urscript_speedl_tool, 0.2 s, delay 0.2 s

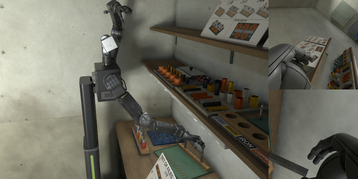R 437 892 1347, 34 45 -83, 91 4 40, 32, tips 12 17 104, 20 61 105, 5 61 105, -9 34 55, -18 33 50. L -57 28 1517, 40 80 -46, -34 59 73, 81, tips 13 10 103, 18 -89 104, 3 -90 105, -11 -90 102, -24 -88 86. Base. Camera 1816, -1 32 95, 100 2 0

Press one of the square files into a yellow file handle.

speedl(in_tool([0.010, 0.003, 0.022, 0.00, 0.00, 0.00]), a=5) # right
rq_move(194) # right
set_thumb([0.000, 0.008, 0.000]) # right
set_index([0.000, -0.013, 0.000]) # right
set_middle([0.000, -0.018, 0.000]) # right
set_ring([0.000, 0.000, 0.000]) # right
set_little([0.000, 0.000, 0.000]) # right
speedl(in_tool([-0.002, -0.001, 0.001, 0.00, 0.00, 0.00]), a=5) # left
rq_move(0) # left
set_thumb([0.000, 0.000, 0.000]) # left
set_index([0.000, 0.000, 0.000]) # left
set_middle([0.000, 0.000, 0.000]) # left
set_ring([0.000, 0.000, 0.000]) # left
set_little([0.000, 0.000, 0.000]) # left
set_base([0.000, 0.000, 0.00])
